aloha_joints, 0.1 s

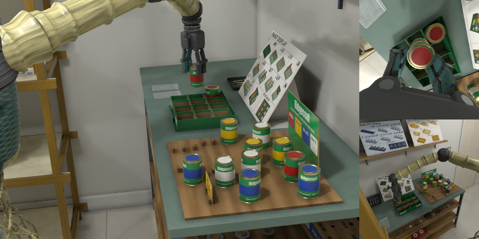R joints 107 0 47 56 -50 -68 30, 936 79 1018, 0 -1 -100, 20 -98 1, 56. Torso joints 734. Base. Camera -255 -1405 1574, 55 74 -37, 79 -61 -5
[1.863, 0.001, 0.829, 0.977, -0.879, -1.195, 0.525, 0.50, 0.734, 0.000, 0.000, 0.000]

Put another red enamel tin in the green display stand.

[1.857, -0.008, 0.831, 0.975, -0.883, -1.182, 0.500, 0.39, 0.735, 0.000, 0.000, 0.000]
